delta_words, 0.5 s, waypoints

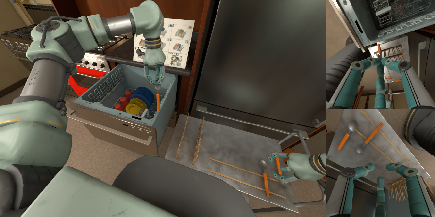R 482 558 160, -7 98 21, -99 -9 10, 34, tips 0 -25 147, 21 12 146, -22 13 147. L -31 342 475, 5 99 -11, 16 10 98, 2, tips 0 10 147, 8 -4 145, -6 -5 145. Base. Head 20 48. Camera 921, 0 74 67, 100 0 0

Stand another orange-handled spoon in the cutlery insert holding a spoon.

R right 48 down 91 near 21 tipnear 11 cw 14 tipright 2 close 1t500500500i500500500m500499500 L left 70 down 77 away 49 tipaway 6 cw 11 tipleft 2 close 2t500486492i498509497m504510495 B500500500
